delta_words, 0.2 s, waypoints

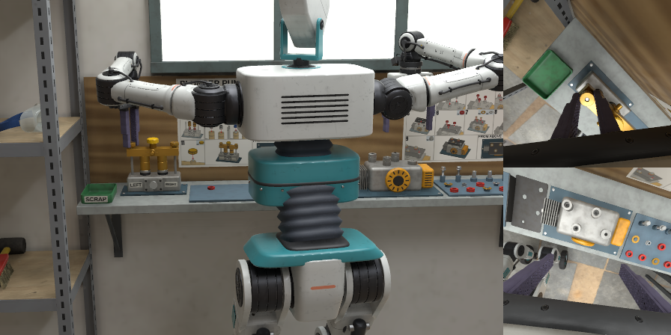R 475 410 2115, 0 100 0, 98 0 19, 128. L -388 469 2190, 0 100 0, 55 0 83, 27. Base. Camera 631, 0 25 97, 100 1 0

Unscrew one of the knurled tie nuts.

L right 0 ccw 26 close 6 B500500500
